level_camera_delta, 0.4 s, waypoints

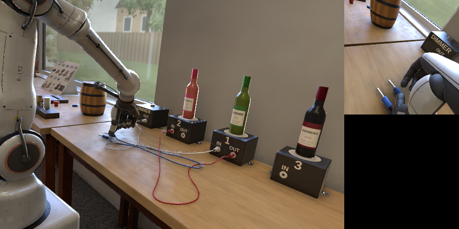R -222 332 957, -21 98 -2, 5 3 100, 7, tips 24 47 154, 25 87 156, 9 62 105, -14 57 94, -30 56 84. Base. Camera 348, 3 21 98, 99 -13 0

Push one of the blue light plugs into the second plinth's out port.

R502510499500499500501t500500500i500500500m500500499r500500499l500500500 B500500500
